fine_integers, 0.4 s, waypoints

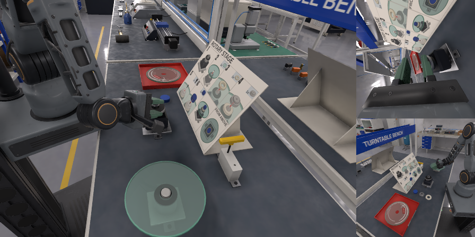R 299 -270 171, 91 18 -36, -31 -27 -91, 28. Base. Camera 51 -678 511, 50 60 -63, 80 -60 6
29873,-27020,17066,-17407,11539,-10144,2769,0,0,0

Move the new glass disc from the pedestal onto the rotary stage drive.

17790,-36268,15058,-14261,12826,-12149,2769,0,-1,0
